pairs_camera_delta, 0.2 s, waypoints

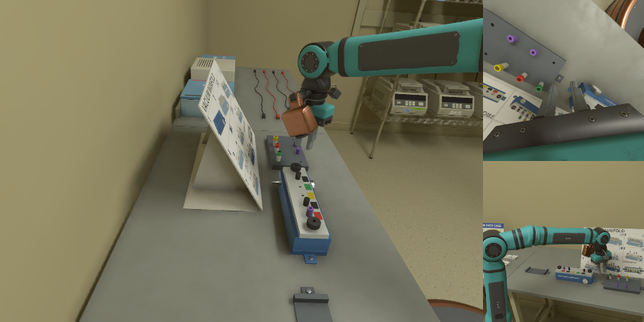R 176 -51 811, -6 86 51, 72 39 -57, 26. Base. Camera 468, 6 -85 -52

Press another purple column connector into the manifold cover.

position x=+7 y=-19 z=+62 rotation rx=+0.6 ry=+0.1 rz=-0.2 | base forward=+0 left=+0 turn_left=+0.0
